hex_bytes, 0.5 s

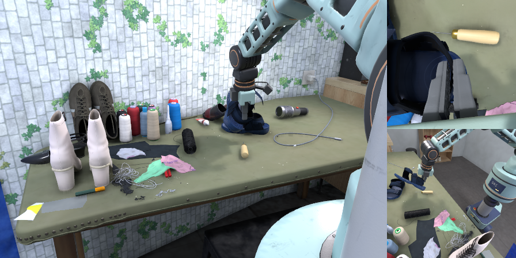R 178 338 959, 9 98 20, 11 19 -98, 5. Camera 450, 0 36 93, 100 -1 0

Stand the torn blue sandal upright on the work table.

AC197282473DA7744DFE6
